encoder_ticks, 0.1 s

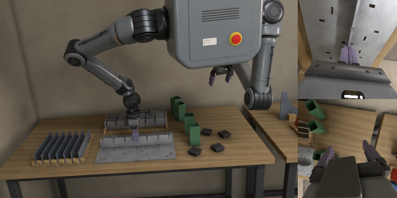R joints -14 -8 4 133 -24 -93 8, 407 -210 252, 43 4 -90, 15 -99 2, 94. L joints 64 57 -121 111 -42 -30 -146, 272 297 52, 0 0 -100, -98 19 0, 5. Torso joints 648. Base. Camera -1050 414 742, 93 -14 -34, -18 -98 -8
1892,1960,2089,3557,1779,987,2136,94,2780,2695,666,3312,1571,1706,383,5,648,0,0,2048

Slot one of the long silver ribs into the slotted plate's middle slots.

1892,1960,2088,3557,1779,987,2137,94,2777,2691,667,3306,1574,1706,382,0,648,0,0,2048
